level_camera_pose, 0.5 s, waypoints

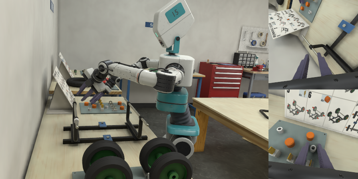R -286 512 1744, -64 71 -30, -43 0 90, 31. L -260 333 1230, -54 71 46, 65 69 -30, 31. Base. Camera 533, 2 22 98, 100 -8 0
R429628686436571470457500590031 L435583558446571546565569470031 B500500500

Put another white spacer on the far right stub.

R429628686436571470457500590000
